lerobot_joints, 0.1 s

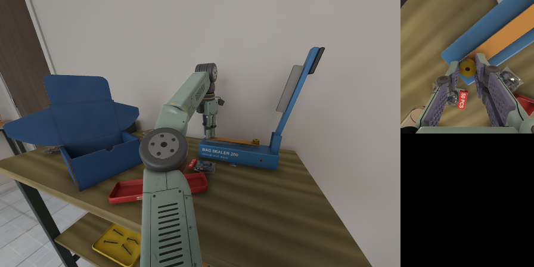R joints -33 124 83 41 69 114 33, 820 69 1181, 8 -4 -100, -76 -65 -4, 24. Torso joints 615. Base. Camera 248 15 1386, 93 15 -34, 16 -99 0
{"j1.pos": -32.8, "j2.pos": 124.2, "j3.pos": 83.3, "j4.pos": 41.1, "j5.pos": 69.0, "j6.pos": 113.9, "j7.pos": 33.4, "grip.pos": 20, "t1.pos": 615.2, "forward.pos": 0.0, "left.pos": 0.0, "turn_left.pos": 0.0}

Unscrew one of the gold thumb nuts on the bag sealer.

{"j1.pos": -32.8, "j2.pos": 124.1, "j3.pos": 83.1, "j4.pos": 41.1, "j5.pos": 69.2, "j6.pos": 113.8, "j7.pos": 3.8, "grip.pos": 13, "t1.pos": 616.4, "forward.pos": -0.1, "left.pos": 0.0, "turn_left.pos": 0.0}
